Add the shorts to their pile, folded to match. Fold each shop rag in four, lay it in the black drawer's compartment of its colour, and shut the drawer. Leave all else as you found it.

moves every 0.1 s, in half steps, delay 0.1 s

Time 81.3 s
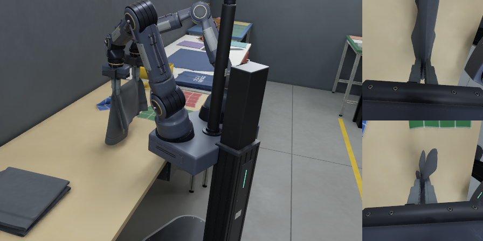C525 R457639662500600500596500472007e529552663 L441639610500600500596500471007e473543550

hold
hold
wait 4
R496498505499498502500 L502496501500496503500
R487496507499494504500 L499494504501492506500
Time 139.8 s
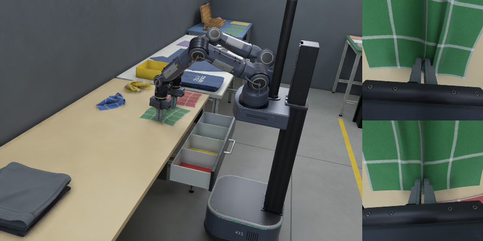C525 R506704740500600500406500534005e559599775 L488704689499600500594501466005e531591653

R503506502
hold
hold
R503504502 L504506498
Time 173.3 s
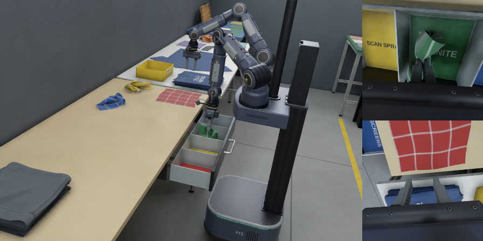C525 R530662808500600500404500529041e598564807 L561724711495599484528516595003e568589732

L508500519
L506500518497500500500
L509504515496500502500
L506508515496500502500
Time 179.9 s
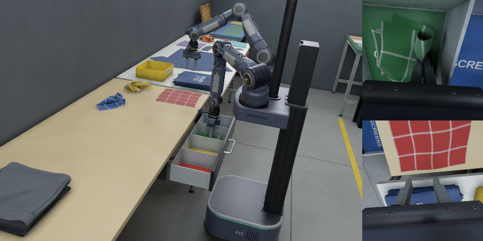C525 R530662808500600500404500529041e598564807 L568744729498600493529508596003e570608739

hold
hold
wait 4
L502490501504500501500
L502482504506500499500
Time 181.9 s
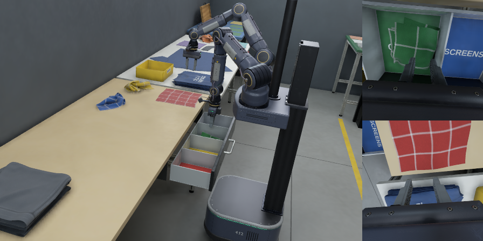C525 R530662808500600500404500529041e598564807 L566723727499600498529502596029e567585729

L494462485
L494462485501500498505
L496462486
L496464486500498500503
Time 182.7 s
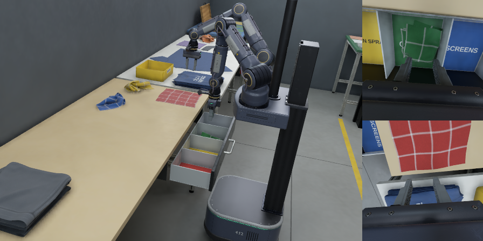C525 R530662808500600500404500529041e598564807 L564709723499600500528500596042e568572720

L499490494501500498500
L500496497501500498503
L501500498500500500500
hold
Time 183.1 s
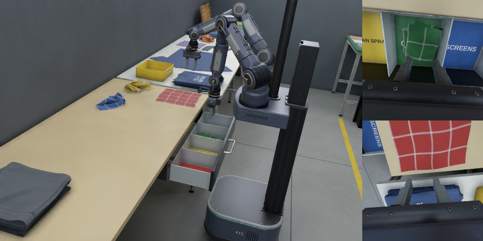C525 R530662808500600500404500529041e598564807 L564707722500600501528499596042e568570719

hold
hold
hold
R500504497 L498484499500506500500
R498510499 L496468502500512500500
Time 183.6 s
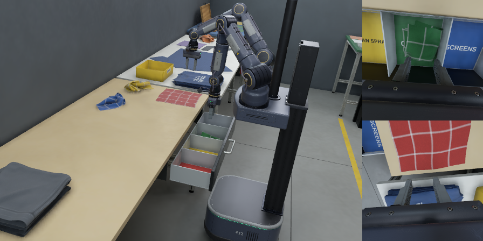C525 R530663808500600500404500529041e598564807 L564706722500600500530500596045e569570719

R497516500500498500500 L495454503500518500500
R499518502 L493446505500524500500
R497522500 L491440505500526500500
R497524500 L488442509500528500500
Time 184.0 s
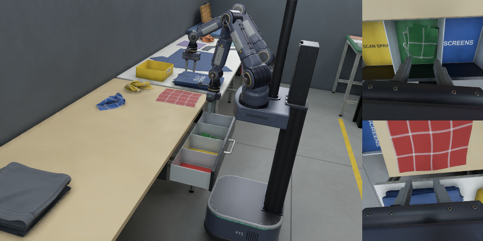C525 R529666808500600500404500528041e596566808 L562697723500600500542500591045e574563716

R496524499 L483456512500528500500
R497524500500498500500 L474470517500528500500e513488493
R496522502 L470484522498528499500e502500501
R496522502 L467490525500526500500
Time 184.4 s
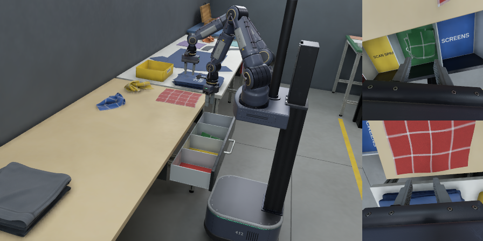C525 R528671809500600500404500527041e593568809 L558689726500600500559500581045e579557711

R496524499 L466494524500526500500
R496524499500498500500 L466494524500528500500
R496522502 L467494525500528500500
R496522502 L467494525502528501497
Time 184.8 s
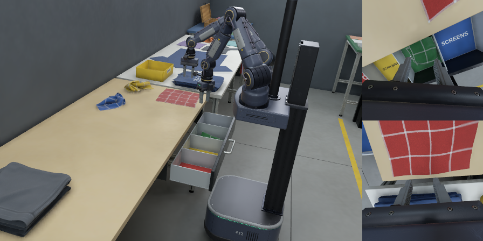C525 R527677809501600500404501526041e591572810 L551688732501600500574500568045e577558711

R497522500 L466492524502528501497
R497524500500498500500 L466492524500526500500
R497524500 L466492524500526500500
R496524502 L465494526500528500500
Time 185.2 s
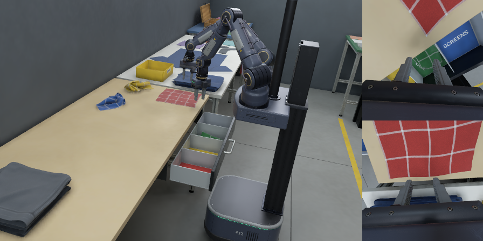C525 R526682810500600500403500525041e589575810 L543687737501600500585500552042e573560710

R496522502 L467494525500528500500
R496522502502498501500 L466494524502528501500
R497524500 L466494524502528501500
R496524499 L466496524500528500500
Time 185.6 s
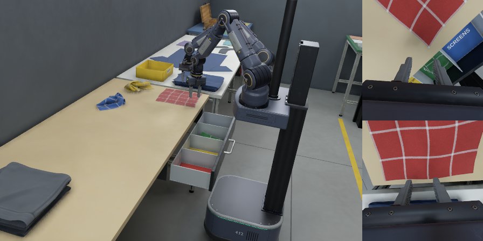C525 R525687810500600500403500524041e586578811 L536686743500600500594500534042e569563710

R496522499 L462506526500528500500
R497522500 L459518526500526500500
R496522502500498500500 L457526525502526501500
R496524502 L459528526502528501500
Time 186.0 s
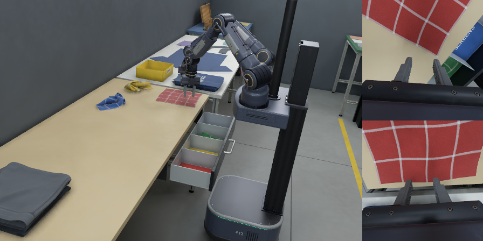C525 R524692811500600500403500524041e584581811 L528688748501600499599499515042e563568711

R496524499 L456528524502528501500
R496522499 L456530527500528500500
R497522500500498500500 L455530525500526500500
R499522502 L457530525500526500500
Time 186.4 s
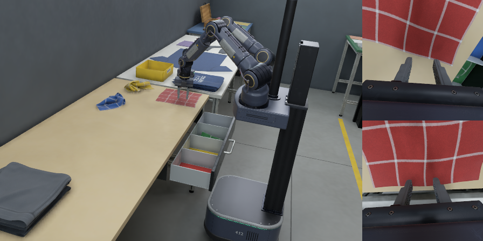C525 R523698811500600500403500523041e581586812 L518695755501600499600499492042e554580714

R500522500 L461528520502526501500
R498518499 L471528518502522501500
R500514500 L481528511502514501500
R501512498 L491526505
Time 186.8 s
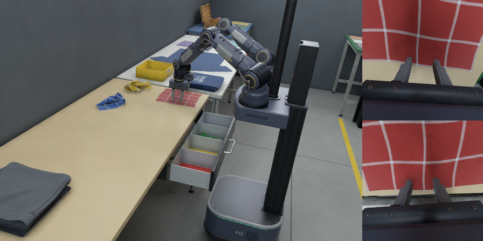C525 R522702812500600500403500523041e580589812 L511700758500600500598499478042e550587715

L497516500
hold
hold
hold
hold
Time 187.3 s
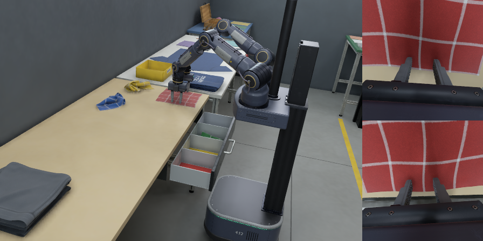C525 R522703812500600500403500523041e579590812 L510703759500600500597500477042e548591716

R501500498 L501502498
R501504498 L501504498
R501506498 L501506498
R501506498 L501504498
R502504497 L502506497
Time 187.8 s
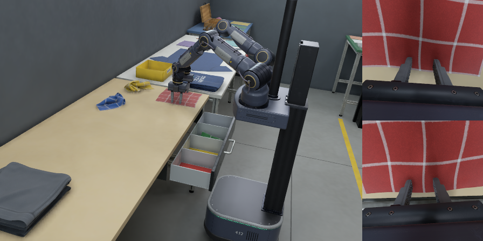C525 R522704812500600500403500523041e579591812 L510704759500600500597500477042e548592716

R502504497
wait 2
R501504498499500502495 L502506497500500500494
hold
R502506497500500500500 L502504497
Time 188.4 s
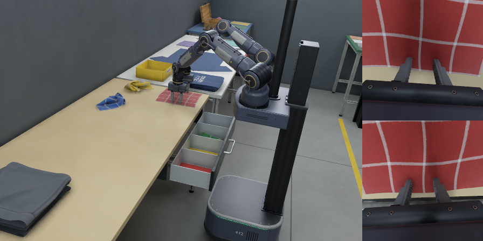C525 R522704812500600500403500523041e579591812 L510704759500600500597500477042e548592716

R501504498
R501504498500500500495 L501504498500500500496
hold
R502504497500500500495 L502504497500500500495
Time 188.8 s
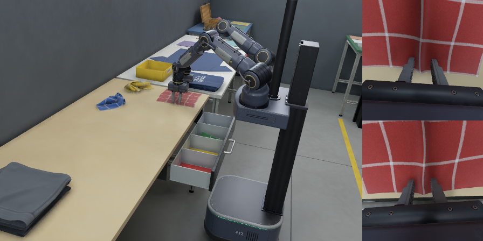C525 R522704812500600500403500523031e579591812 L510704759500600500597500477032e548592716

hold
R502504497500500500495 L502504497500500500495
hold
R502504497499500502495 L502504497500500500495
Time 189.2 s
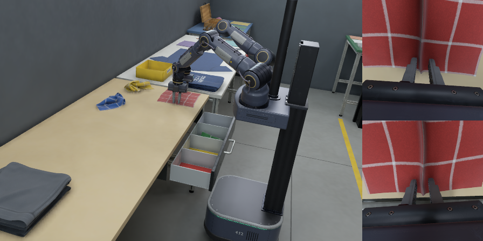C525 R522704812500600500403500523022e579591812 L510704759500600500597500477023e548592716

hold
R502504497500500500495 L501504498500500500495
hold
R501504498500500500496 L502504497500500500496
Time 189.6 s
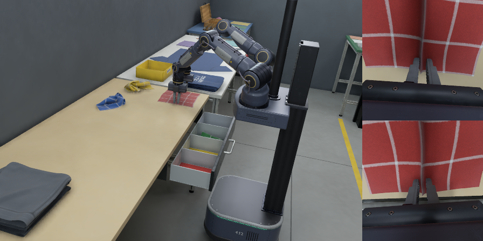C525 R522704812500600500403500523012e579591812 L510704759500600500597500477013e548592716

hold
R502504497500500500497 L502504497500500500497
hold
R502504497
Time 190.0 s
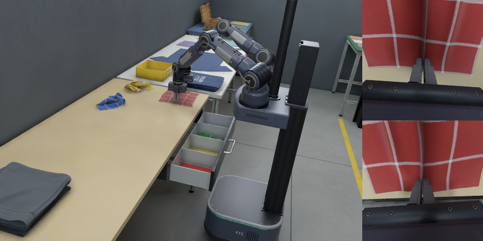C525 R522704812500600500403500523002e579591812 L510704759500600500597500477004e548592716

L502504497
hold
hold
hold
R502506497
hold
R502504497 L502506497
hold
L502504497
hold
hold
hold
hold
R502506497
hold
R502504497
hold
L502506497
hold
L502504497
hold
R502506497
hold
R502504497
hold
hold
hold
hold
hold
L502506497
R502506497
L502504497
R502504497
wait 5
R502506497
L502506497
R502504497
L502504497
hold
hold
hold
hold
R502506497
hold
R502504497
L502506497
hold
L502504497
hold
R502506497
hold
R502504497
hold
hold
R501496498 L500498497
R500488497 L500488497
R497476498 L497476498501500498495
R494468498 L496466499
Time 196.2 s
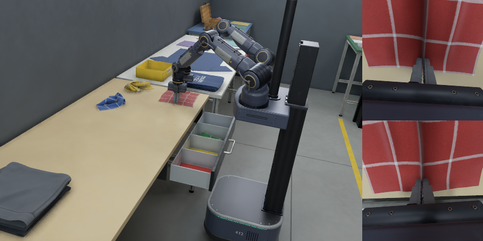C525 R522704812500600500403500523002e579591812 L510704759500600500597500477003e548591716

R494462498 L494464501
R493464499 L494464501
R494462501497500500500 L494464501
R493462499 L493464499
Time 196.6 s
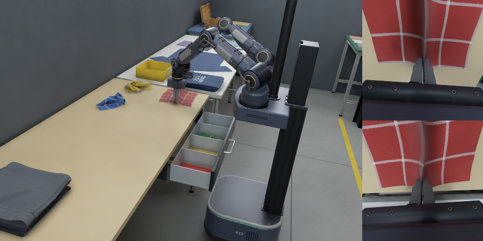C525 R520696812500600500403500523002e581586812 L508696759501600500597500477002e549587714

R493464499 L492464501
R490464500 L490464500
R489464501 L490466500
R487464500 L489464501
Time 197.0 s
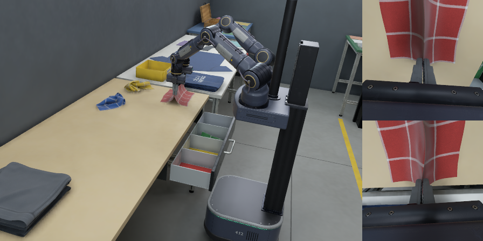C525 R518689813500600499403500523002e582583811 L506689760501600500597500477002e549584712

R487466500 L486464502
R487466500 L486466502
R486466502 L487466500
R486464502 L487466500
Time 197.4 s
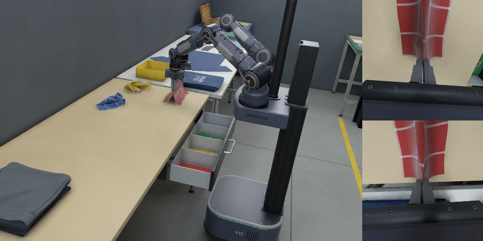C525 R516683813500600499403500523002e583582811 L504683761501600500597499477002e549583711

R489468501 L487468500
R490470500 L489472501
R493476499 L492476501
R493482499 L496482499
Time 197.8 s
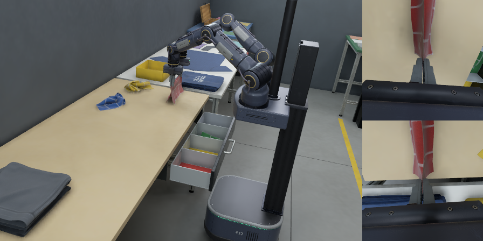C525 R513676814500600499403500523002e583581809 L501676761500600500597500477002e549582710

R497490500 L497490498
hold
hold
hold
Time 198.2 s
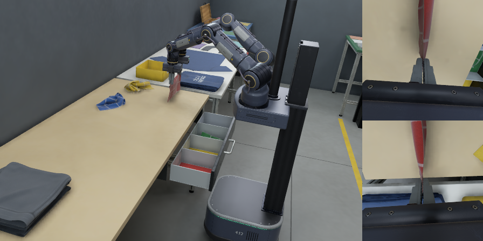C525 R512674814500600499403500523002e583581809 L500674761501600500597500477002e549582710

hold
L501498498
hold
hold
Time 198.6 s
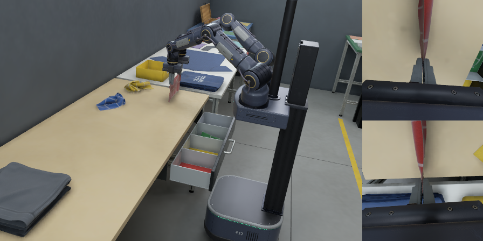C525 R512674814500600499403500523002e583581809 L500674761500600500597500477002e549582710

hold
hold
hold
hold
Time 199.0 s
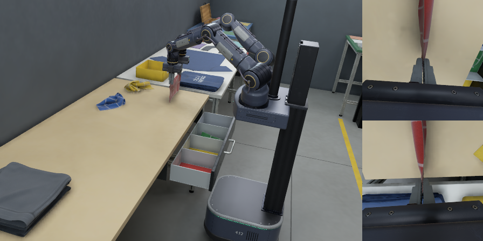C525 R512674814500600499403500523002e583581809 L500674761501600500597500477002e549582710

hold
hold
Le510502516
Le523500529
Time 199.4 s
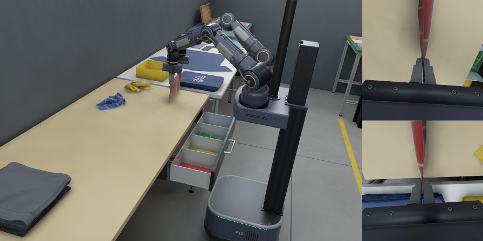C525 R512674814500600499403500523002e583581809 L500674761501600500597499477002e549582710

Le530502536
Le530506536
Le529510538
Le529512538
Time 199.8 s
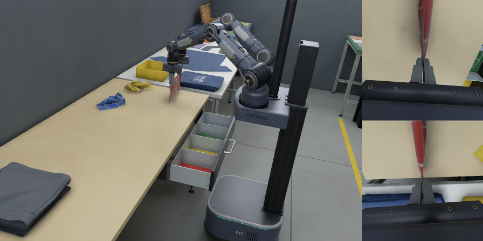C525 R512675814500600499403500523002e583581809 L500674761501600500597499477002e557582719

Le527514537
Le527518537
Le527522537
R502500497 L502500497e527524534
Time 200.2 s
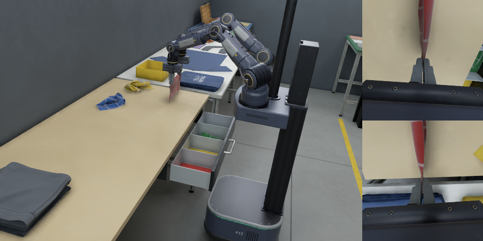C525 R512674814500600499403500523002e582581809 L500674761501600500597499477002e561583724

R507504495502500504500 L508504496500500503500e523512523
R512510494503500505500 L512512494501500506500e519500512
R517514495502500507500 L515516494503500510500e519490508
R518518494503500510500 L518518494504500511500e524488509
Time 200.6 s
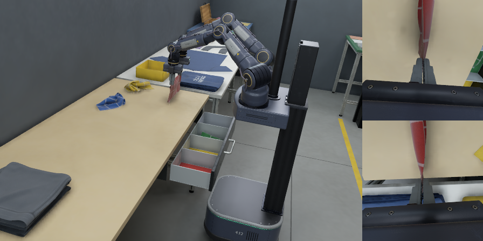C525 R513676813498600500403498523002e584579810 L501676761498600500597502477002e568584729

R519516495503500512500 L519516495504500511500
R521514493503500512500 L521514493503500512500
R521510493503500512500 L519512492503500512500
R521510493503500512500 L521510493503500512500
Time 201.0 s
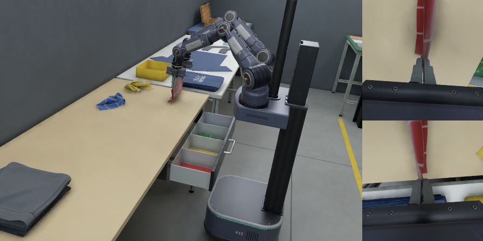C525 R517679813490600502403490523002e587576811 L505679760491600503597509477002e572582731

R518508494503500512500 L521508493503500512500
R521508493503500512500 L521508493503500512500
R521508493503500512500 L519510495503500512500
R521510493503500512500 L521510493503500512500
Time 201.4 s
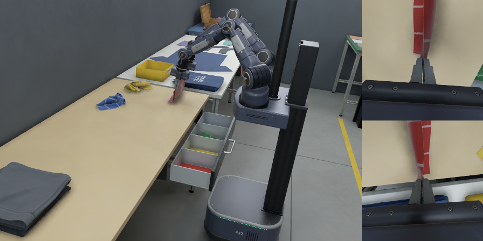C525 R520682812482598504404481522002e591573811 L509682760482598505596518477002e579579732

R518510494504500514500 L521510493503500512500
R519508492504500514500 L518510494504500514500
R518508494503500512500 L515510494504500514500
R515510494503500512500 L515510494503500512500
